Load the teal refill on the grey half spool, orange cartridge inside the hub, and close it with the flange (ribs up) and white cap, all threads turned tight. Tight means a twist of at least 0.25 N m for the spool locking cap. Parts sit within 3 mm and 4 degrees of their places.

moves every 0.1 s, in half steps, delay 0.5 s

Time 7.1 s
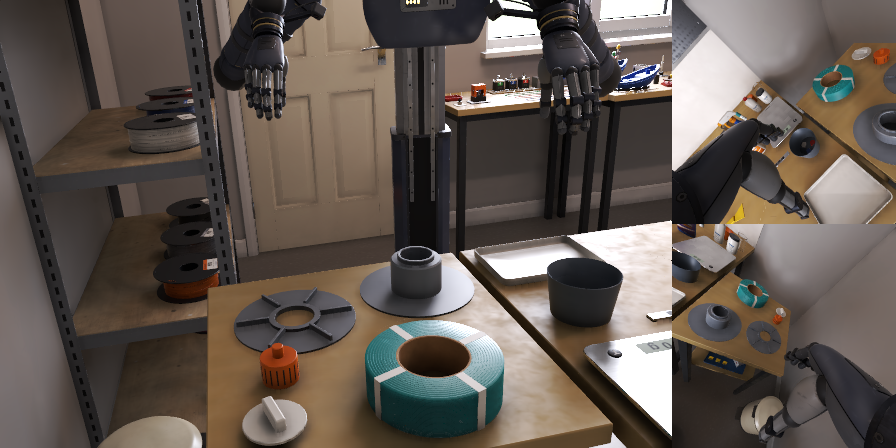C522 R468554544500600500496500400096t515488623i521606624m504606625r487607622l472604602e433545628 L585556491500600500504500600096t515512623i521394624m504394625r487393622l472396602e632552565

hold
R509502494500500498500
R524506485499500496500
R540510474500500492500
R556516463500500490500
R569518454498500490500
R574520451498500490500
R578520450500500490500
R578520450500500490500
R576520453498500488500
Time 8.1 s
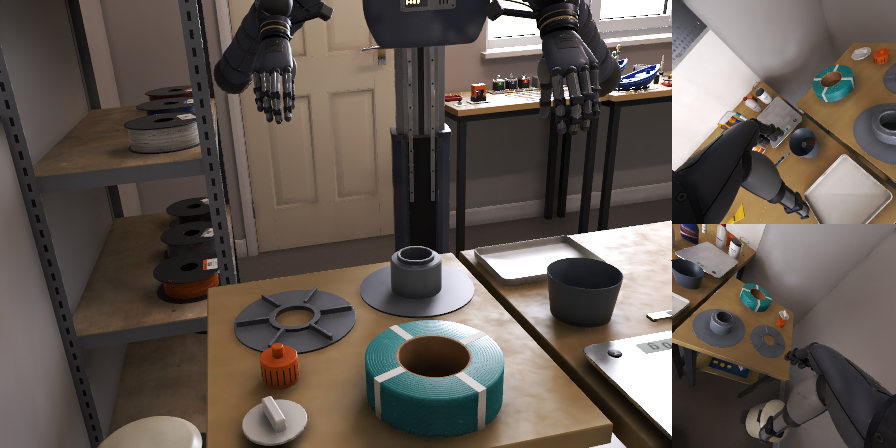C522 R474555540504600500496500400096t515488623i521606624m504606625r487607622l472604602e434546624 L585556491500600500504500600096t515512623i521394624m504394625r487393622l472396602e632552565

R572520453498500488500
R565518459498500490500
R556514465498500490500
R544510473498500490500
R531508480498500492500
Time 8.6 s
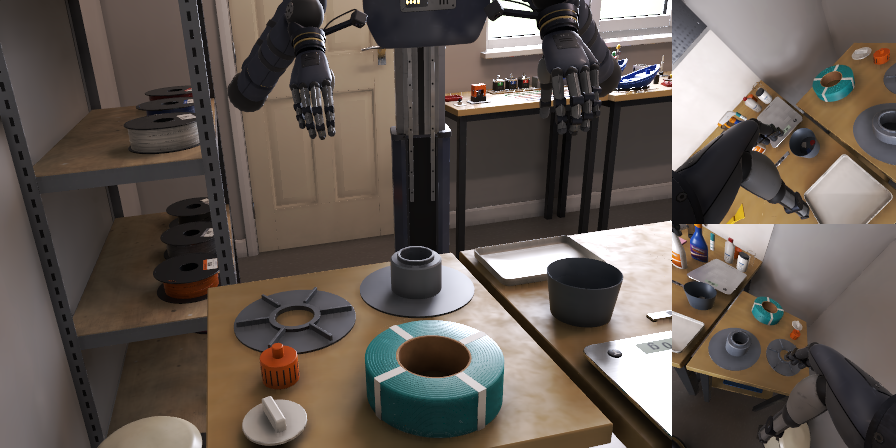C522 R495561527513599500496501400096t515488623i521606624m504606625r487607622l472604602e445555606 L585556491500600500504500600096t515512623i521394624m504394625r487393622l472396602e632552565

R518504488499500494500
R507502497
R502500500
hold
hold
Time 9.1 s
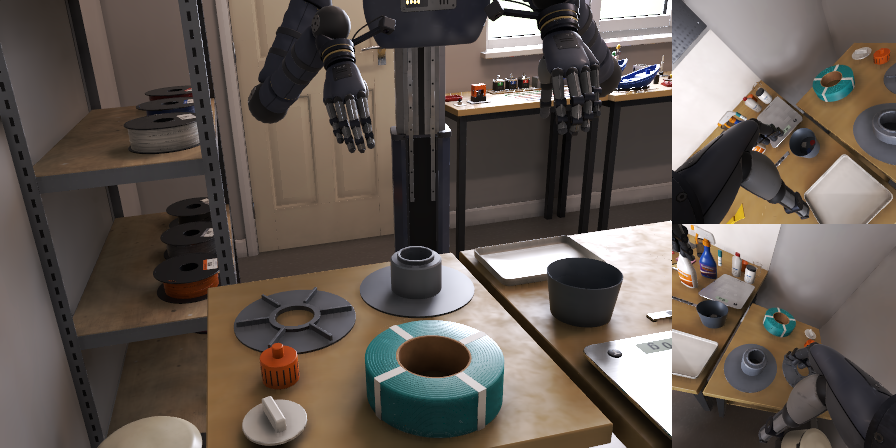C522 R510565517522598499496500400096t515488623i521606624m504606625r487607622l472604602e457560596 L585556491500600500504500600096t515512623i521394624m504394625r487393622l472396602e632552565

B504500499
B515500496
B530500492
B543500489
B553499486
B559499484
B560499485
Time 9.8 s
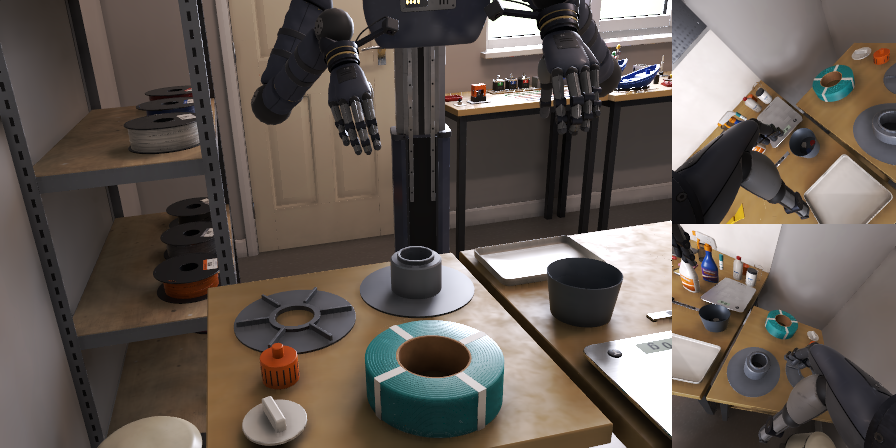C522 R512565516524597499496500400096t515488623i521606624m504606625r487607622l472604602e459561595 L585556491500600500504500600096t515512623i521394624m504394625r487393622l472396602e632552564

B557499487
B550499488
B540500491
B527500494
B512500496
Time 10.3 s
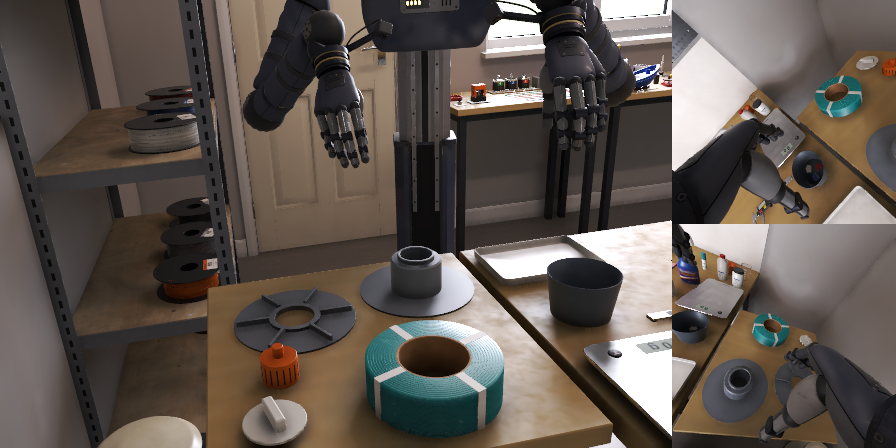C522 R505565494524597498492500400096t515488623i521606624m504606625r487607622l472604602e456561576 L577557466500600500509500600096t515512623i521394624m504394625r487393622l472396602e627552538

hold
hold
hold
hold
hold
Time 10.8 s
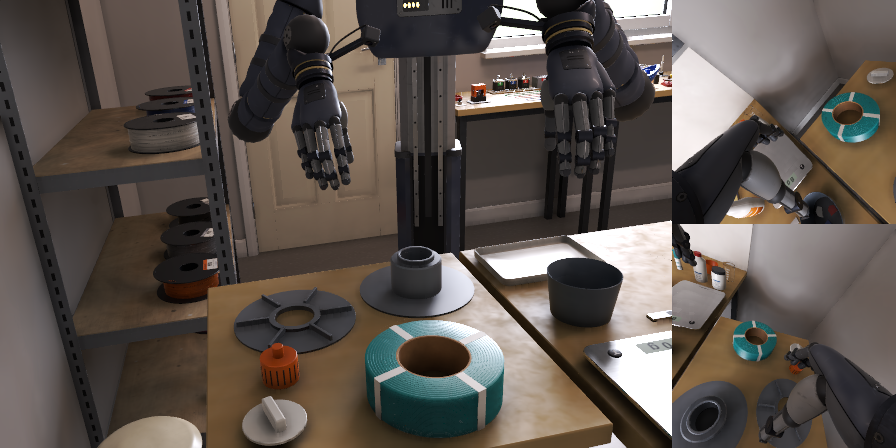C522 R498566471524597497488500401096t515488623i521606624m504606625r487607622l472604602e452561555 L569557440500600501512499599096t515512623i521394624m504394625r487393622l472396602e622552511

R500504498 L500504498
R500510502e500512500 L501510504e500512500
R501524504e500528500 L501524504e500528500
R500540502e500540502 L500540500e500540500
R500552498e499544506 L499552496e501546504
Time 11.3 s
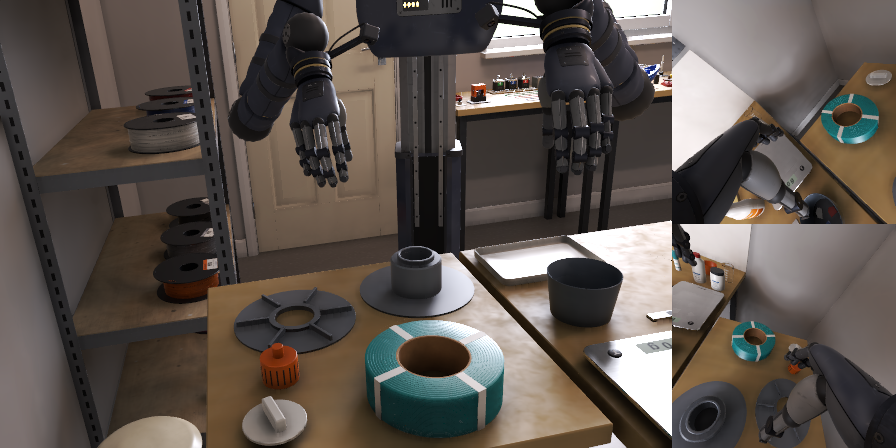C522 R498565472524597497487500401096t515488623i521606624m504606625r487607622l472604602e452561555 L569556441500600500513500599096t515512623i521394624m504394625r487393622l472396602e621552510

R500552498e499544504 L500552498e501546504
R500546500e500544502 L500548502e500544502
R500540502e500542500 L500542502e500542500
R500538500e500542498 L500538502e500540498
R500540498e500542498 L500538500e500542498
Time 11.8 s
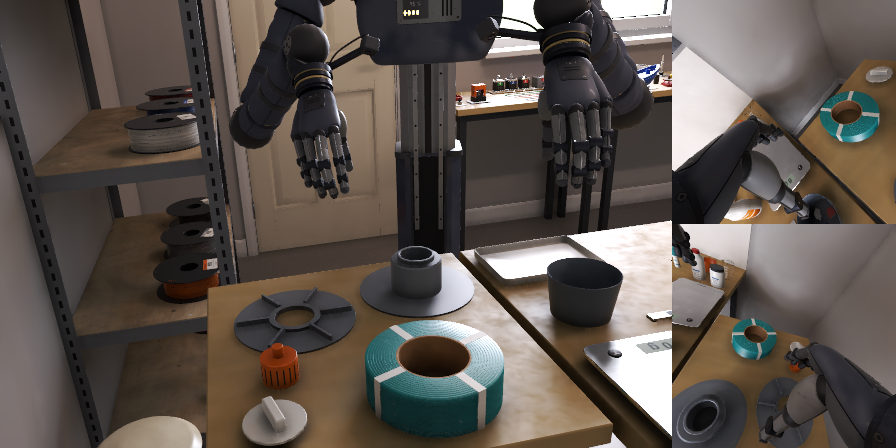C522 R498570472524597497488500401096t515488623i521606624m504606625r487607622l472604602e452566556 L569562441500600500513500599096t515512623i521394624m504394625r487393622l472396602e622557510

R500544498e500544500 L500542500e500542500
R500542500e500542500 L500542500e500542500
R500538502e500542498 L500538500e500540498
R500530502e500540492 L500530500e499538494
R500516500e500526492 L500518500e499524494
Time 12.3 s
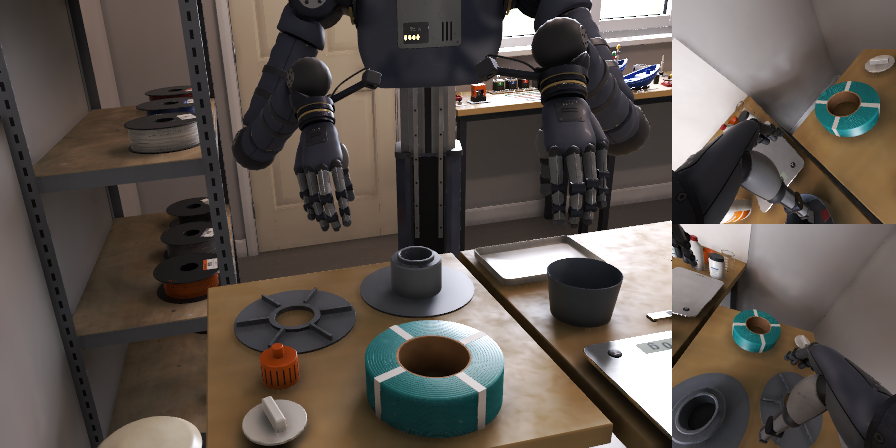C522 R498583472524597497488500401096t515488623i521606624m504606625r487607622l472604602e452578556 L569574441500600500513500599096t515512623i521394624m504394625r487393622l472396602e622569511

hold
hold
hold
hold
hold
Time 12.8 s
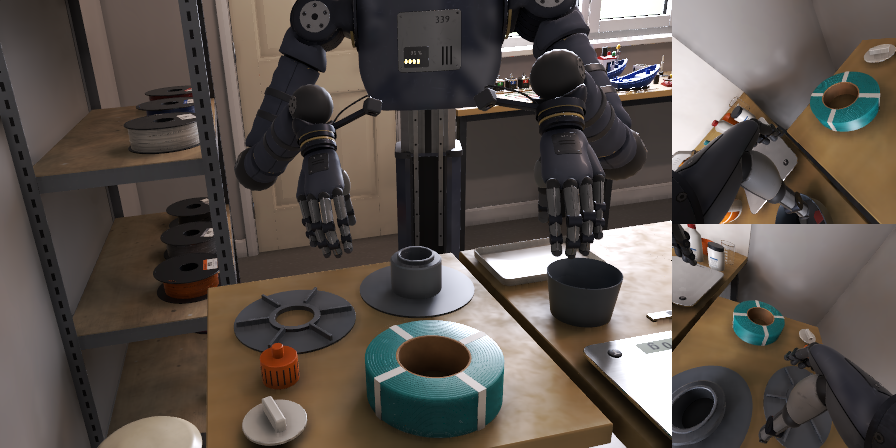C522 R498594472524597497487500401096t515488623i521606624m504606625r487607622l472604602e452589556 L569585440500600500513500599096t515512623i521394624m504394625r487393622l472396602e622580510

Lm500502500
Li498500500m500519499r500511501l500502501
Li496500500m500544485r500542494l502524507
Li495500500m502554462r502563467l506554496
Lm502539457r503549448l507560468
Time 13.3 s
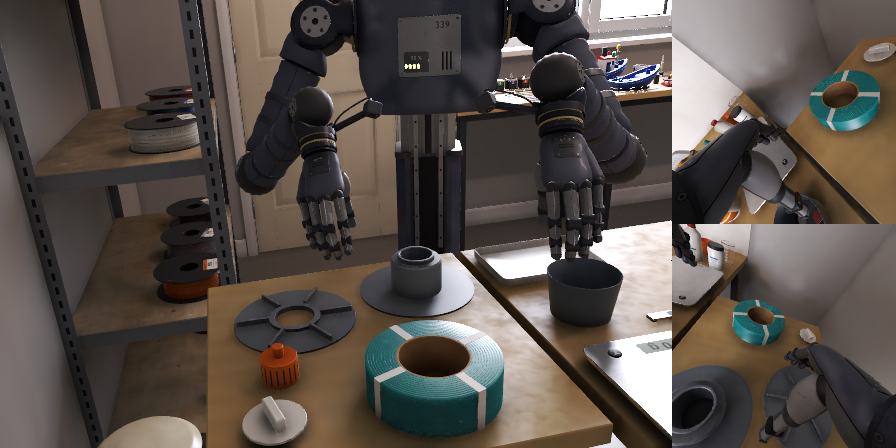C522 R498594472524597497487500401096t515488623i521606624m504606625r487607622l472604602e452590555 L569585440500600500513500599096t515512623i521394624m504394625r487393622l472396602e622581510

Li498500500m502516471l505536455
Ll501509466
Lm500501494l500499485
Lm500500495r500499495
Rm500498500 Ll500500497
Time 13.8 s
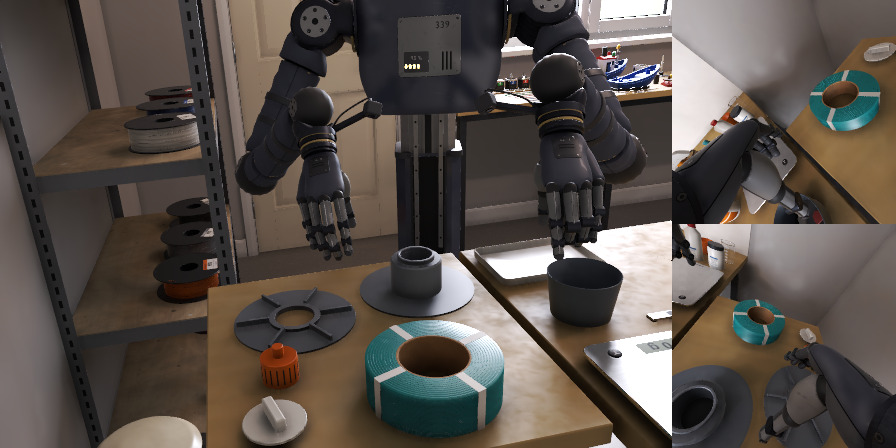C522 R498594472524597497487500401096t515488623i521606624m504606625r487607622l472604602e452590555 L569585440500600500513500599080t515512623i517394624m504441607r488440612l475426609e622581510

Ri498500500m500481499r500489501l500498501
Ri496500500m500456485r500458494l502476507
Ri495500500m502446462r502437467l506446496
Rm502461457r503451448l507440468
Ri498500500m502484471l505464455
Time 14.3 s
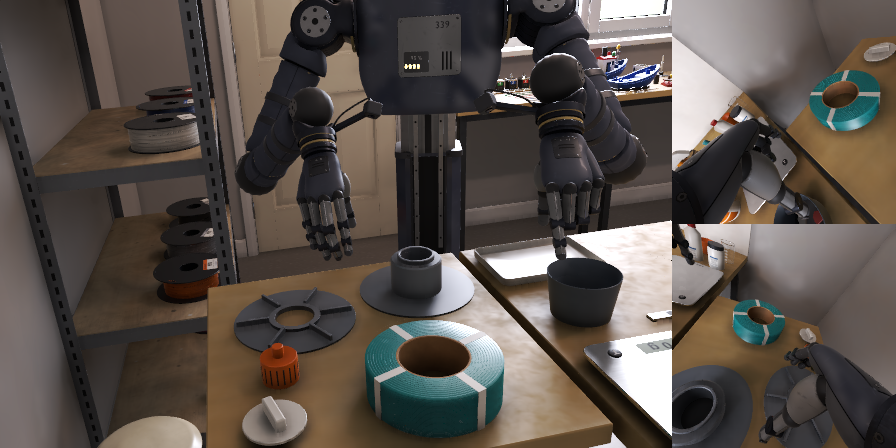C522 R498594472524597497487500401096t515488623i521606624m504606625r487607622l472604602e452590555 L569585440500600500513500599072t515512623i515394624m506457576r490461569l479461561e622581510

Rl501491466
Rm500499494l500501485
Rm500500495r500501495
R500502488l500500497 L495504495500500502500
R500506469500500498500 L489510484502500508500
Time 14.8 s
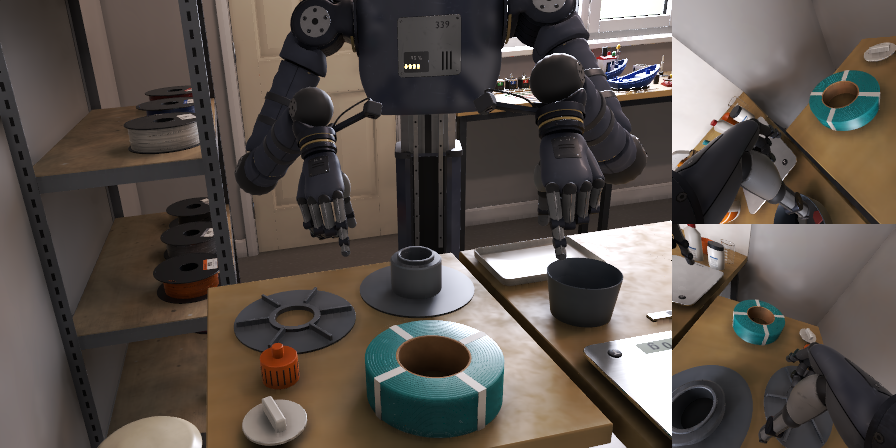C522 R498594472524597497487500401073t515488623i516604624m506547590r489542589l477548596e452590555 L569585440500600500513500599072t515512623i515394624m506457574r490460566l478461559e622581510

R502512447499500496500 L480520469502500512500
R504516426499500496500 L471528457500500512500
R503520410499502496500 L464534450501502514500
R503522402499502496500 L461536446501502514500
R503522400499502496500 L461538444501500514500
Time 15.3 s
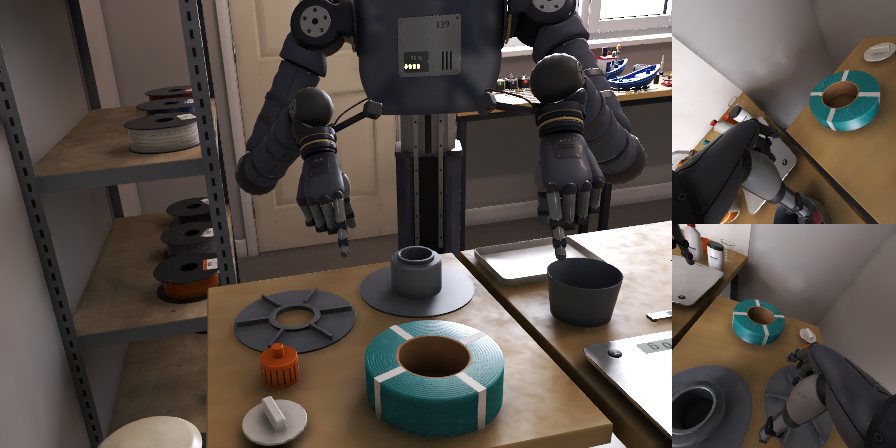C522 R498594471524597497487500401072t515488623i515606624m506543574r490540567l479539560e452590555 L568586440500600500513500599072t515512623i515394624m506457574r490460566l478461559e621581510

R505520397499502494500 L458538443501500516500
R503520400497500494500 L459536445501500516500e473484479
R504520404497500496500 L461536446501500516500e488474472
R504518414497502496500 L468532451501500514500e496470470
R504516426497502496500 L474526460501500514500e492476477
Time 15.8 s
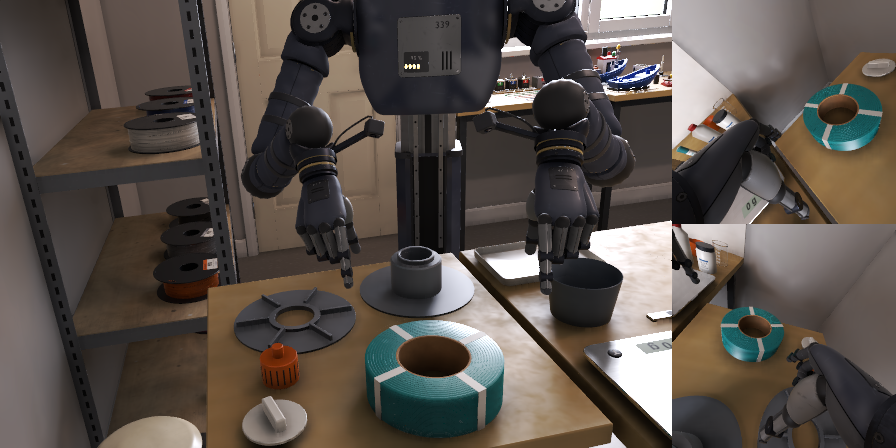C522 R499599451527596497487500401072t515488623i515606624m506544574r490540566l478539559e458588542 L560593429488599502514500599072t515512623i515394624m506457574r490460566l478461559e615581508

R501512443497502496500e505466460 L480520469501500514500e487486486
R500508457497502496500e496470468 L483514477500500512500
R497506474 L491508485500500508500
R500502490 L495504495
R500500500500500500500
